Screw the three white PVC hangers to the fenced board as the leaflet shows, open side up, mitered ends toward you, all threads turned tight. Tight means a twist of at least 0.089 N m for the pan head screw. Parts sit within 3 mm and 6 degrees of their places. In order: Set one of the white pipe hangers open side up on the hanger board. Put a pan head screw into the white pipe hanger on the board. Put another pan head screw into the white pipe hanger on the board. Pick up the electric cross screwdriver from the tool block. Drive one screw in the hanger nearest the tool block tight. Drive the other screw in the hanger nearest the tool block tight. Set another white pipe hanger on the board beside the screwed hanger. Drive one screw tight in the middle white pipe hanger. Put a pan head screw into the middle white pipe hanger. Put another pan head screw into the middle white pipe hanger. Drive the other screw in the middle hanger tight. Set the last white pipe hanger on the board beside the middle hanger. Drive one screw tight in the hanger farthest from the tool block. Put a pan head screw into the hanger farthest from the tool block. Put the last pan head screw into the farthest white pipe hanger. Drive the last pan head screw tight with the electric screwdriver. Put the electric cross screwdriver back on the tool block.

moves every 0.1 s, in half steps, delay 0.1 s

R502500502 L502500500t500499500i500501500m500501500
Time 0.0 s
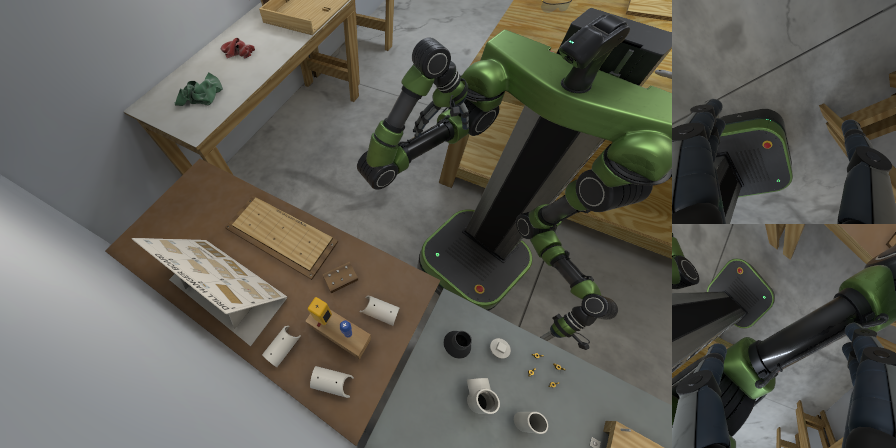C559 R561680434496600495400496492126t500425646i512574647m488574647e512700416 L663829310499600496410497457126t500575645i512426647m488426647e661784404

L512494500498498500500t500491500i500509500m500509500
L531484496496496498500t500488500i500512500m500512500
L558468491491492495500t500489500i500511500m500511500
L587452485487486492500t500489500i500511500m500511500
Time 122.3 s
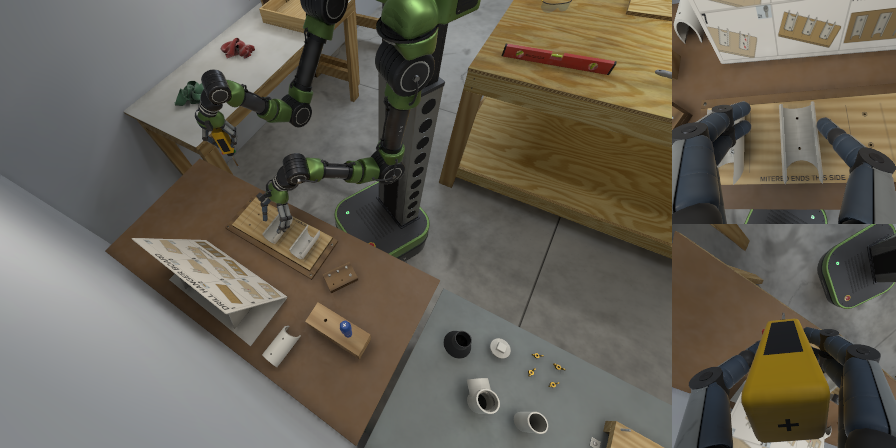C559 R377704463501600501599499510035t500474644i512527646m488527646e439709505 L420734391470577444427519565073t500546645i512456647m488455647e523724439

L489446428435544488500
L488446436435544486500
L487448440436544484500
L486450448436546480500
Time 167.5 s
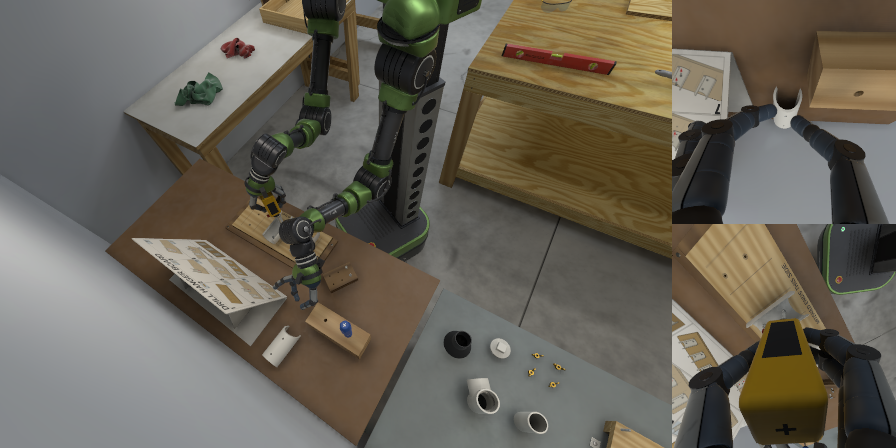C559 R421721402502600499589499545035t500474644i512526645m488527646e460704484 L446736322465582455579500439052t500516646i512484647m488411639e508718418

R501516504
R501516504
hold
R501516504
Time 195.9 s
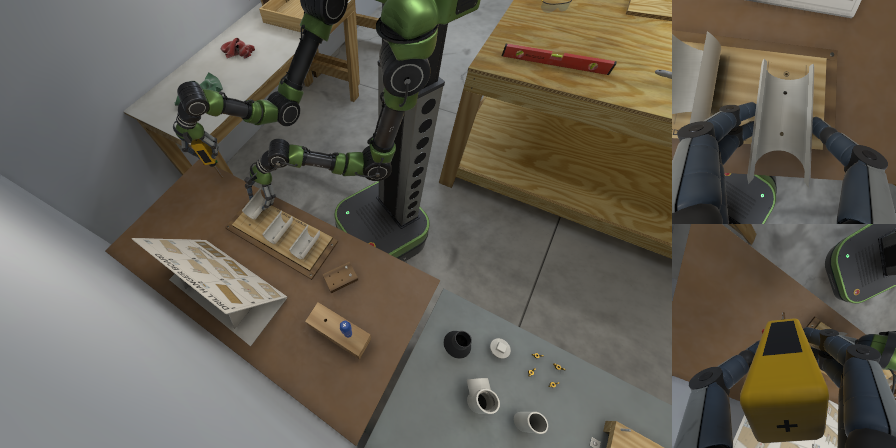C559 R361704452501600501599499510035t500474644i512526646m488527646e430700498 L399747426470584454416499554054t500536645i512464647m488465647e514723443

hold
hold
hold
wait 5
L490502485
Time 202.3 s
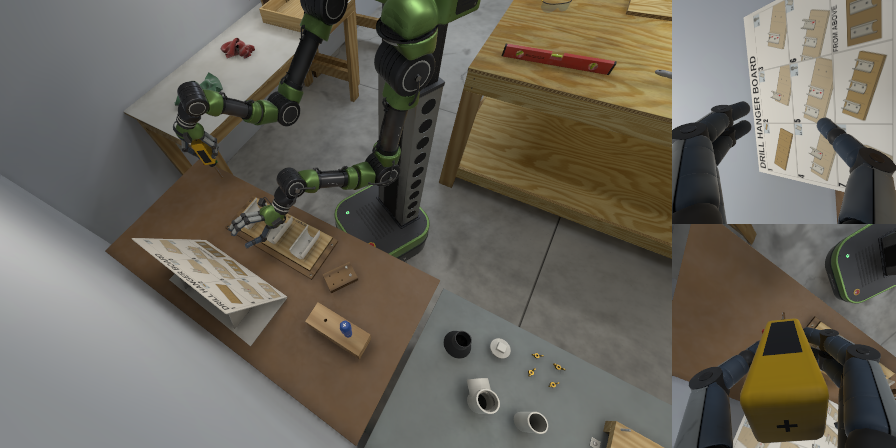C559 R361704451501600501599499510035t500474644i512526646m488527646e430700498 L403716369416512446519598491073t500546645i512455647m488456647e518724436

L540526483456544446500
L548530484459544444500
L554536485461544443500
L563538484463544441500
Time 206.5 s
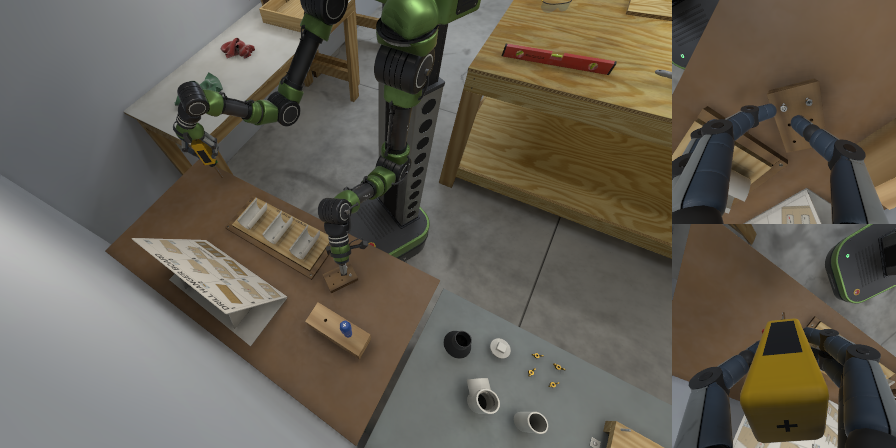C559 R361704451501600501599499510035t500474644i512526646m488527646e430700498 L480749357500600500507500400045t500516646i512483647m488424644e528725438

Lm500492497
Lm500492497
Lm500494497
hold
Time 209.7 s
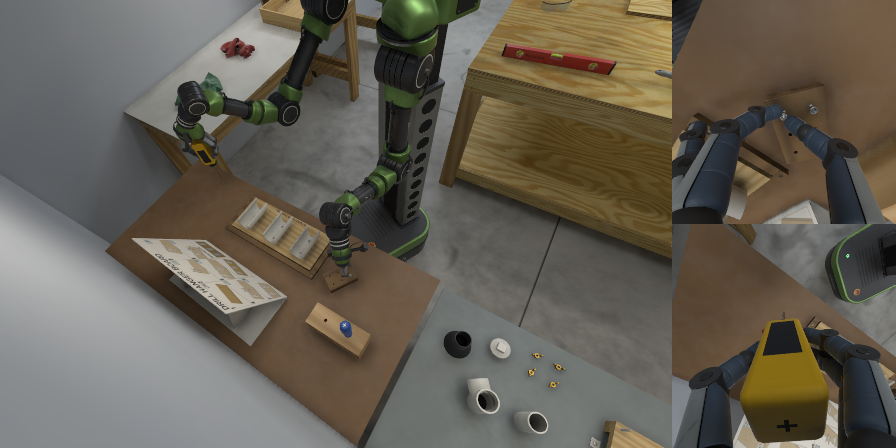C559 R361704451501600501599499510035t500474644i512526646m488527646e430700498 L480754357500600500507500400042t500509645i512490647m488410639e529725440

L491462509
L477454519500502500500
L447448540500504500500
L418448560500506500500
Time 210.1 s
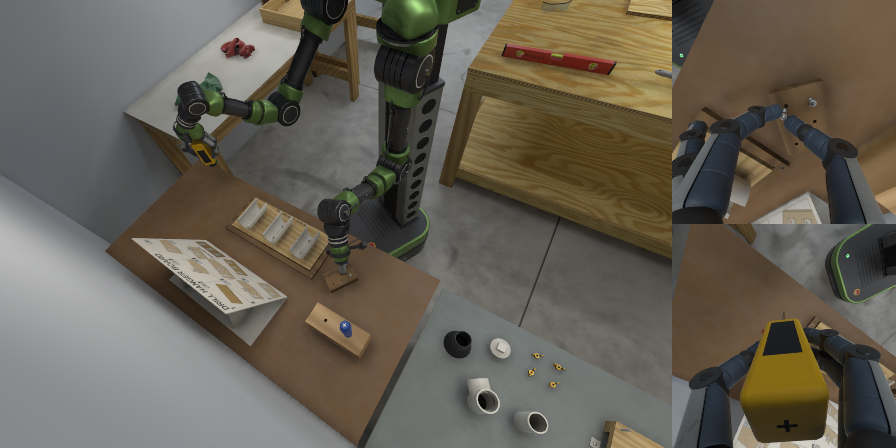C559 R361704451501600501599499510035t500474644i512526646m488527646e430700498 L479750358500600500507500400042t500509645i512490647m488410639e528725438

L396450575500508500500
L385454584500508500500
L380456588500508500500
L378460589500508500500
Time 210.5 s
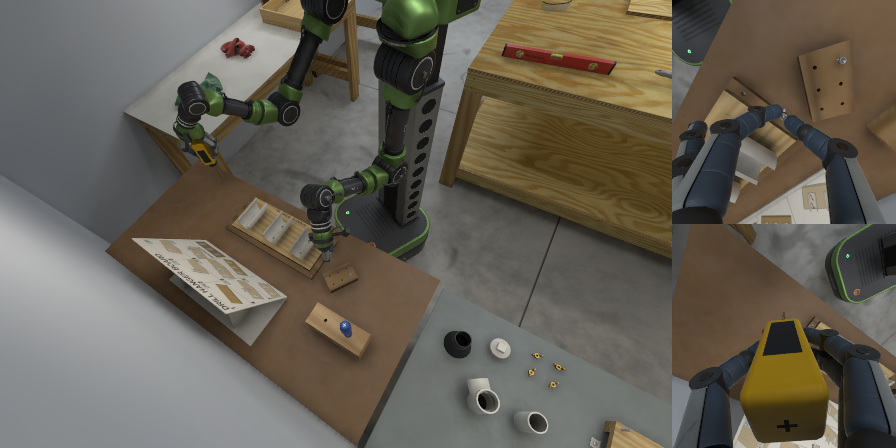C559 R361704451501600501599499510035t500474644i512526646m488527646e430700498 L465742367500600500503500400042t500509645i512490647m488410639e524724436

L378464591502508500500
L376468591502510500500
L376472591502510500500
L376474591502510502500
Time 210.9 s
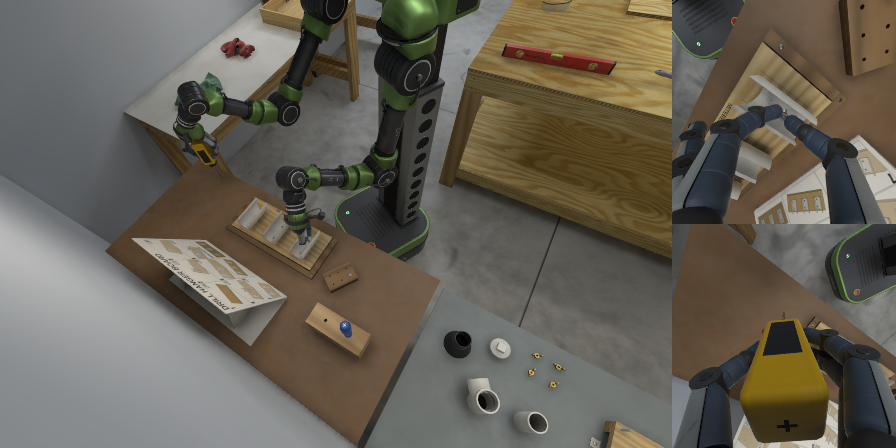C559 R361704451501600501599499510035t500474644i512526646m488527646e430700498 L446737381501600500499500400042t500509645i512490647m488410639e514723434

L376478591500508502500
L375482593500508502500
L375486593500508500500
L375490593502510500500
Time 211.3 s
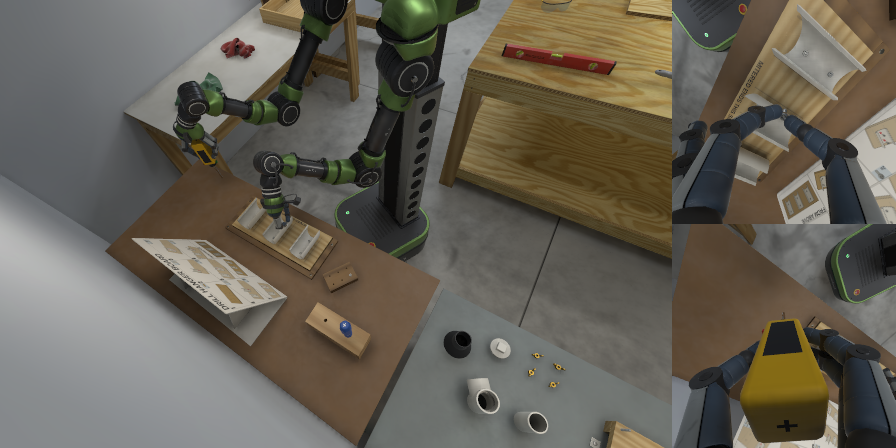C559 R361704451501600501599499510035t500474644i512526646m488527646e430700498 L427734395500600499494499400042t500509645i512490647m488410639e501719434

L374496591502510500500
L376502591502510502500
L382516586500508502500
L395534577500508502500
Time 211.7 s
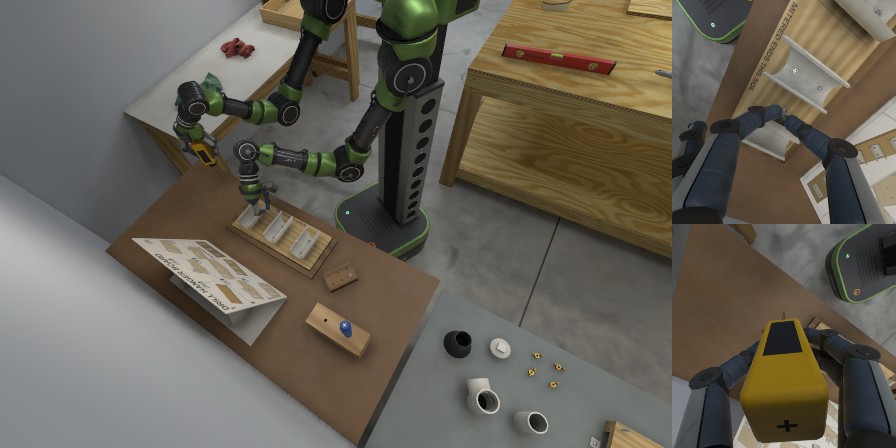C559 R361704452501600501599499510035t500474644i512527646m488527646e430700498 L408733409501600500489500401042t500509645i512490647m488410639e487713437

L426552555
L460562533
L486560514
L498550504
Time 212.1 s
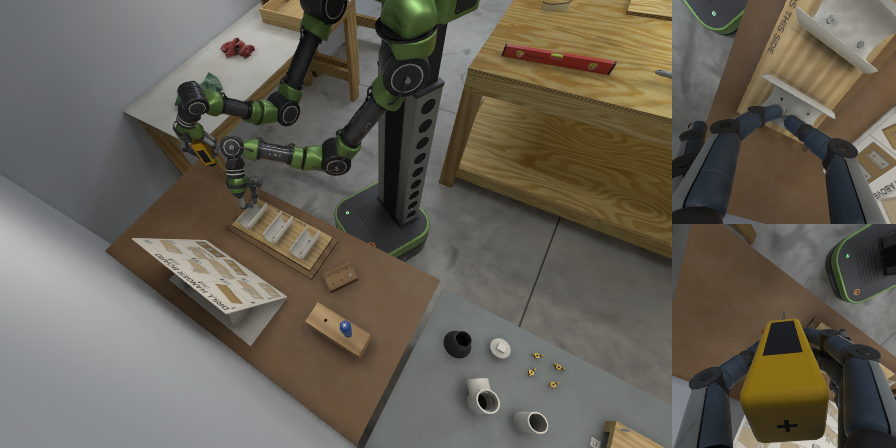C559 R361704452501600501599499510035t500474644i512527646m488527646e430700498 L394739419501600499486500401042t500509645i512490647m488410639e479709441

L502538500
L502526500
L502516500
hold
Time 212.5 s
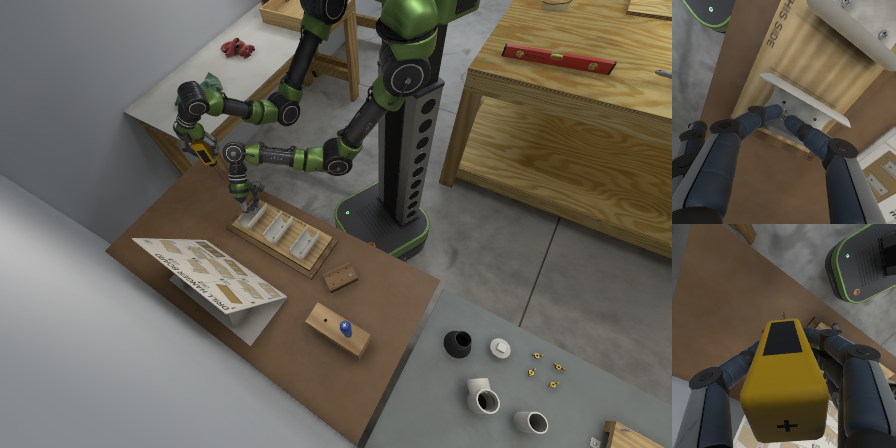C559 R361704452501600501599499510035t500474644i512527646m488527646e430700498 L393747420500600500486500401042t500509645i512490647m488410639e480709441

hold
L504500501
hold
hold
hold
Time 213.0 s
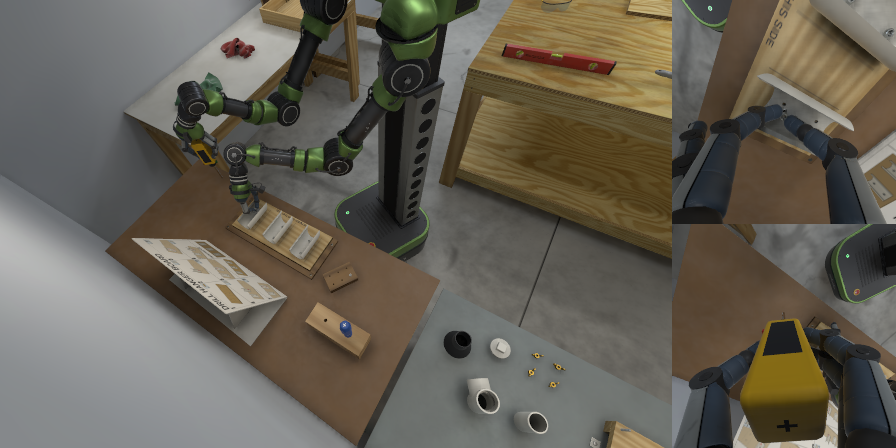C559 R361704452501600501599499510035t500474644i512527646m488527646e430700498 L393748420500600500486500401042t500509645i512490647m488410639e481710441

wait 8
L502504498506500497500
L502510498511500493500
L502516496513500494500
L502518498511500493500
L500516498
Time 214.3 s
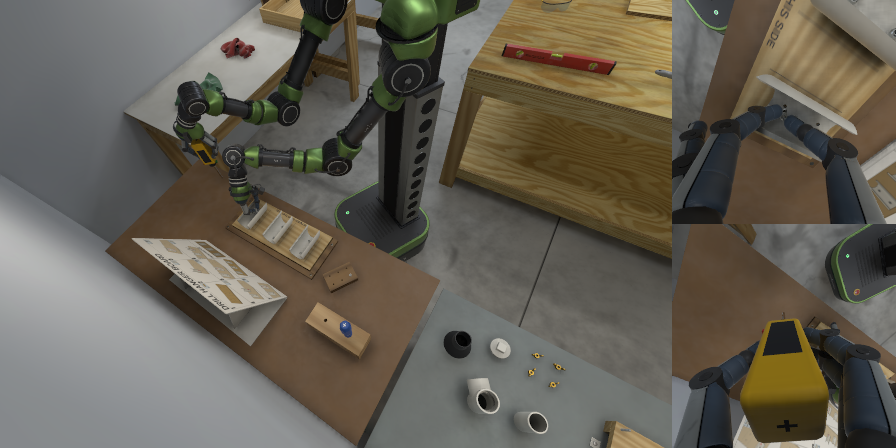C559 R361704452501600501599499510035t500474644i512527646m488527646e430700498 L394749420503600504486504401042t500509645i512490647m488410639e480709440

L502514500
L502512500
hold
L502506500
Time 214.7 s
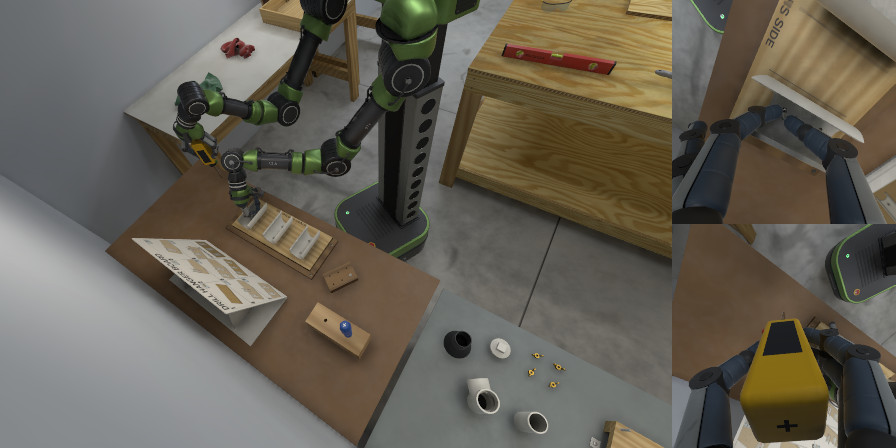C559 R361704452501600501599499510035t500474644i512527646m488527646e430700498 L393752420505600507486507401042t500509645i512490647m488410639e479708439

L502502500
hold
hold
hold
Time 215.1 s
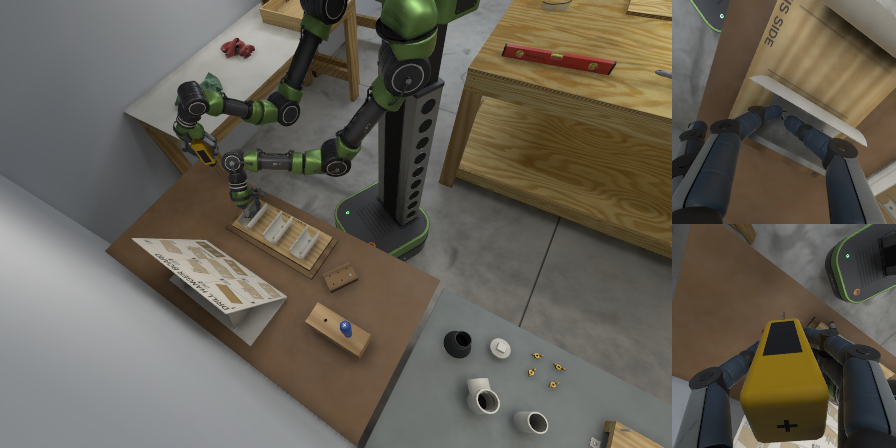C559 R361704452501600501599499510035t500474644i512527646m488527646e430700498 L393753420505600507486507401042t500509645i512490647m488410639e479709439

hold
hold
hold
hold
L504500501
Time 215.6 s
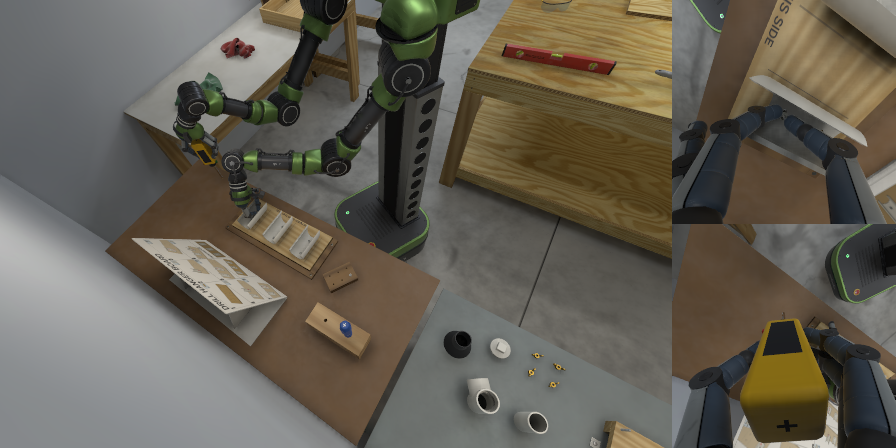C559 R361704452501600501599499510035t500474644i512527646m488527646e430700498 L393753420505600507486507401042t500509645i512490647m488410639e479709439

L504502501
L504506501
L502506500
L502506500
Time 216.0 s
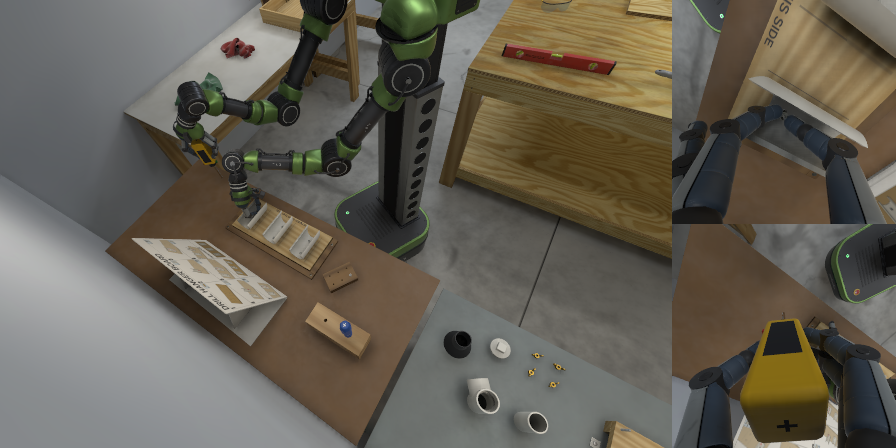C559 R361704452501600501599499510035t500474644i512527646m488527646e430700498 L394753420505600507486507401042t500509645i512490647m488410639e479709439

hold
hold
hold
hold
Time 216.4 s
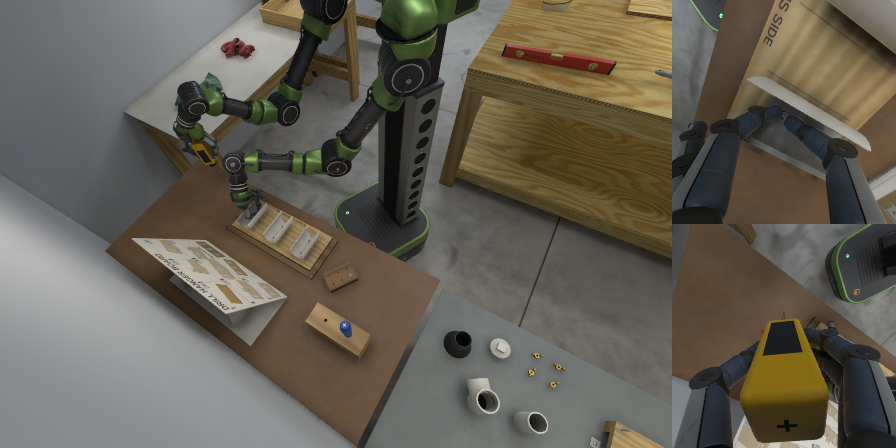C559 R361704452501600501599499510035t500474644i512527646m488527646e430700498 L393754420505600507486507401042t500509645i512490647m488410639e479709439

Lt500503499i500497499
hold
Lt500503499
Lt500505500i500496500
Lt500505501
Li500497501
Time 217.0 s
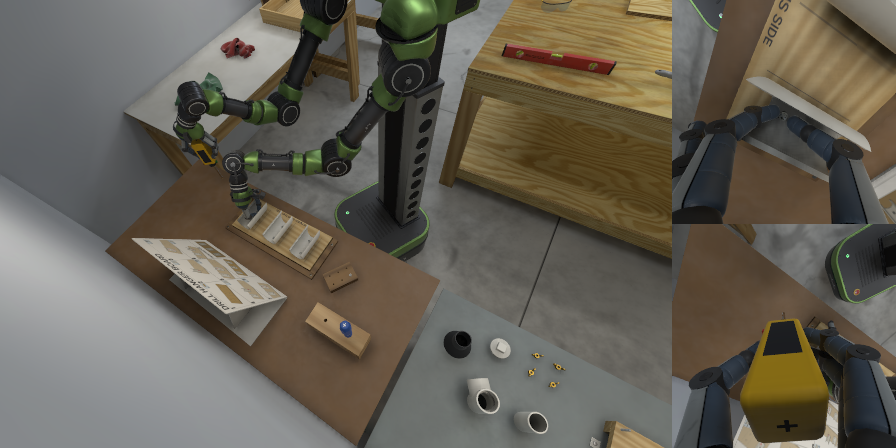C559 R361704452501600501599499510035t500474644i512527646m488527646e430700498 L393754420505600507486507401047t500513644i512487646m488410639e479709439

hold
Lt500500501
Lt500500502
hold
hold
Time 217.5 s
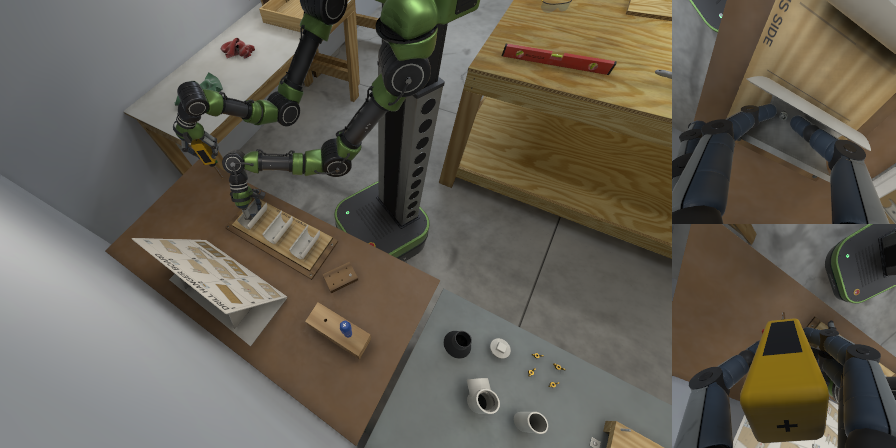C559 R361704452501600501599499510035t500474644i512527646m488527646e430700498 L393754420505600507486507401051t500516645i512484647m488410639e479709439

Lt500501501
Lt500502500
Lt500503499
L504498502t500503498
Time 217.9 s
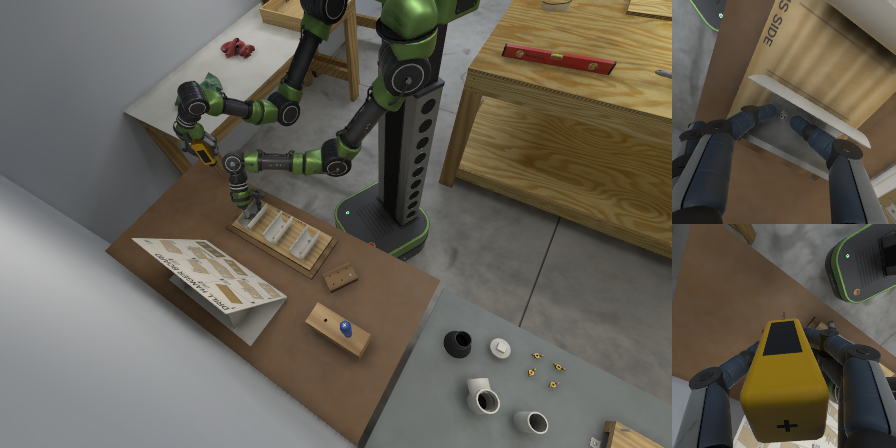C559 R361704452501600501599499510035t500474644i512527646m488527646e430700498 L393754420505600507486507401051t500515646i512483647m488410639e479709439

L504488501t500503498
L504476501
L502456500t500499500
L504442497t500498501
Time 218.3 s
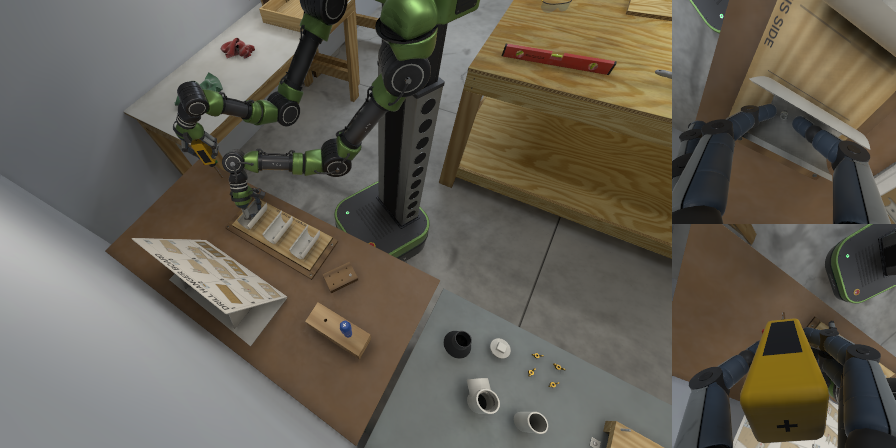C559 R361704452501600501599499510035t500474644i512527646m488527646e430700498 L394753420505600507486507401054t500518644i512483647m488410639e479709439

L522428485500498500500
L549424466500494500500
L577434445498492500500
L600452428498490502500
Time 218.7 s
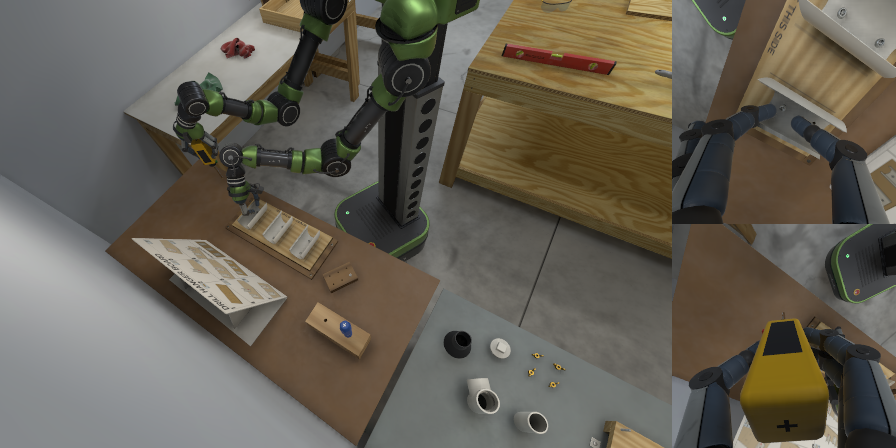C559 R361704452501600501599499510035t500474644i512527646m488527646e430700498 L396743418504600507487507401052t500516645i512483647m488410639e479709439

L613468418498490500500
L620478412498488500500
L622484413498488500500
L620488412496488499500
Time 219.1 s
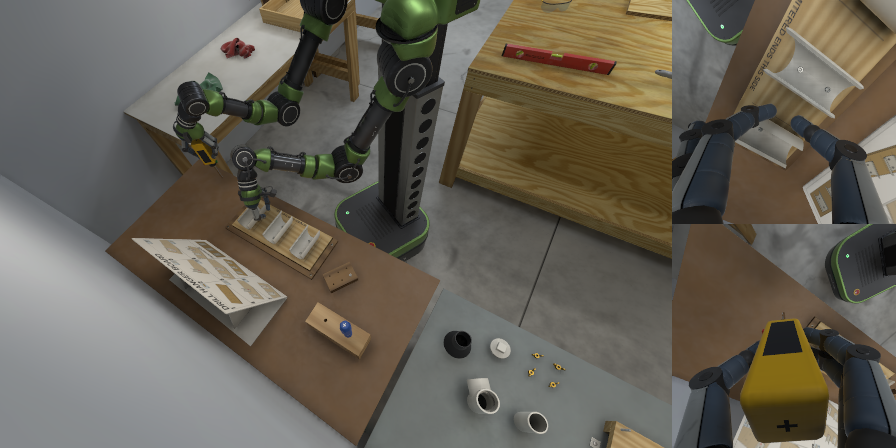C559 R361704452501600501599499510035t500474644i512527646m488527646e430700498 L411737406503600506492506401052t500516645i512483647m488410639e489714435

L620492412496488501500
L622496413496488499500
L622498413496488499500
L622502413496488499500
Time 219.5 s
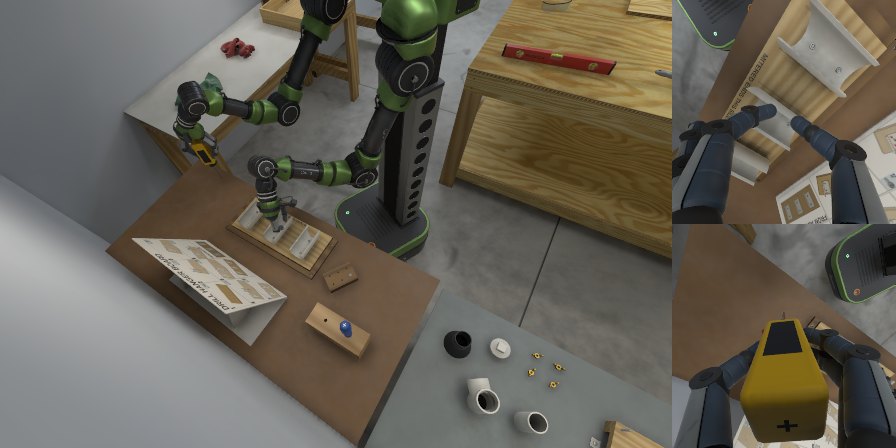C559 R361704452501600501599499510035t500474644i512527646m488527646e430700498 L429736392502600505498505400052t500516645i512483647m488410639e501719432

L620504412496488501500
L620508414496488501500
L620512414496488501500
L622514415496488499500
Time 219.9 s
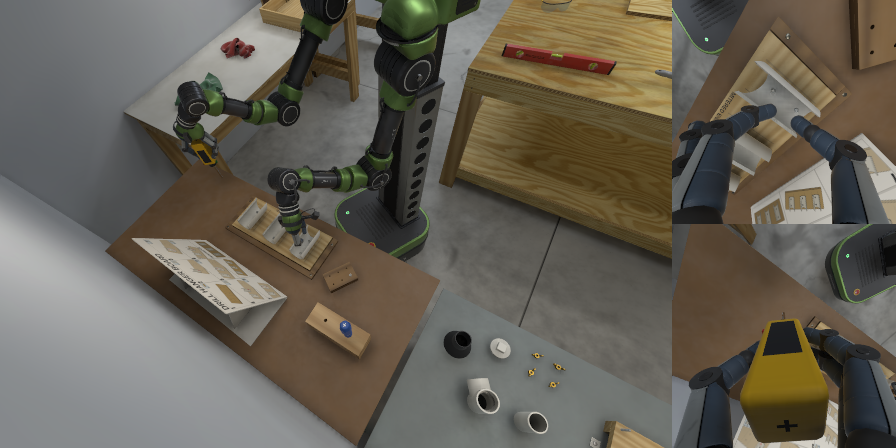C559 R361704451501600501599499510035t500474644i512527646m488527646e430700498 L447736378501600504504503400052t500516645i512483647m488410639e511722431

L620518414496488499500
L620520414496488499500
L618524414496488501500
L615524418496490501500
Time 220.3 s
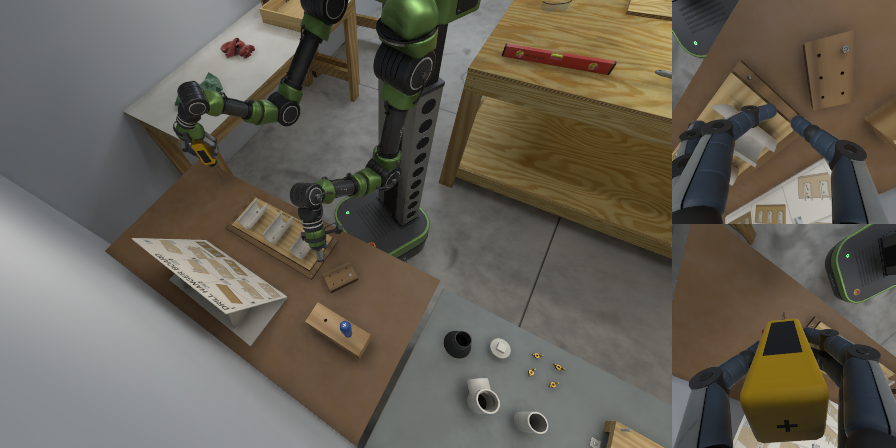C559 R361704451501600501599499510035t500474644i512527646m488527646e430700498 L464739364501600502511502401052t500516645i512483647m488410639e519723432

L600526430496490501500
L577528447
L551530466
L528530483
